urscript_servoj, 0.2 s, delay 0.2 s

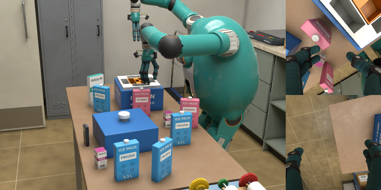R joints 87 102 -58 111 110 -99 -56, 371 -400 1096, 0 0 -100, 0 100 0, 126, tips 0 -75 146, 12 74 147, -12 74 147. L joints 92 56 -66 121 -80 97 -46, 350 123 989, -8 7 -99, -66 -75 0, 55, tips 0 37 145, 12 -36 147, -12 -36 147. Torso joints 473. Base. Camera 598 1739 1504, -12 -93 -34, -99 12 1
servoj([1.5100, 1.7813, -1.0107, 1.9427, 1.9265, -1.7199, -0.9848]) # right
rq_move(0) # right
set_thumb([0.000, -0.075, 0.146]) # right
set_index([0.012, 0.074, 0.147]) # right
set_middle([-0.012, 0.074, 0.147]) # right
servoj([1.6096, 0.9687, -1.1564, 2.1121, -1.3958, 1.6906, -0.7942]) # left
rq_move(143) # left
set_thumb([0.000, 0.037, 0.145]) # left
set_index([0.012, -0.036, 0.147]) # left
set_middle([-0.012, -0.036, 0.147]) # left
set_torso([0.473])
set_base([0.000, 0.000, 0.0000])

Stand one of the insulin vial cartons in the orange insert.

servoj([1.5127, 1.7831, -1.0086, 1.9445, 1.9274, -1.7222, -0.9835]) # right
servoj([1.5227, 1.2250, -1.1426, 2.2198, -1.2978, 1.6511, -0.4911]) # left
